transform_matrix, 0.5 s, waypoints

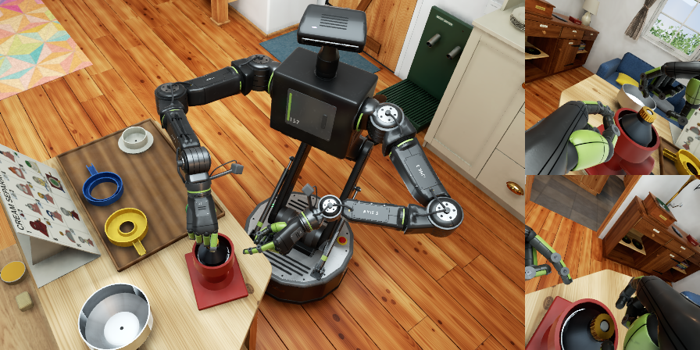R 583 -34 969, 0 1 -100, 75 67 0, 28, tips 16 17 107, 16 77 108, 7 43 74, -10 40 66, -21 39 60. L 493 48 930, 24 -87 -43, -97 -26 0, 0, tips 32 -78 94, 28 -107 122, 6 -40 64, -10 -37 59, -22 -38 54. Base. Camera 1061 375 1965, -57 -31 -76, -52 85 3
right matrix: -0.666 0.746 -0.003 0.583 0.746 0.666 0.007 -0.034 0.007 0.003 -1.000 0.969; gripper: 0.028; thumb: 0.016 0.017 0.107; index: 0.016 0.077 0.108; middle: 0.007 0.043 0.074; ring: -0.010 0.040 0.066; little: -0.021 0.039 0.060
left matrix: 0.111 -0.965 0.236 0.493 -0.415 -0.260 -0.872 0.048 0.903 -0.001 -0.430 0.930; gripper: 0.000; thumb: 0.032 -0.078 0.094; index: 0.028 -0.107 0.122; middle: 0.006 -0.040 0.064; ring: -0.010 -0.037 0.059; little: -0.022 -0.038 0.054
base: 0.000 0.000 0.000

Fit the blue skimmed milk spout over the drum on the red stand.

right matrix: -0.667 0.745 -0.002 0.582 0.745 0.667 0.006 -0.033 0.006 0.002 -1.000 0.969; gripper: 0.029; thumb: 0.016 0.016 0.108; index: 0.016 0.079 0.109; middle: 0.007 0.043 0.075; ring: -0.010 0.040 0.065; little: -0.021 0.039 0.059
left matrix: 0.111 -0.966 0.236 0.492 -0.415 -0.260 -0.872 0.048 0.903 -0.001 -0.429 0.930; thumb: 0.033 -0.078 0.094; index: 0.029 -0.110 0.121; ring: -0.010 -0.037 0.058; little: -0.022 -0.037 0.055
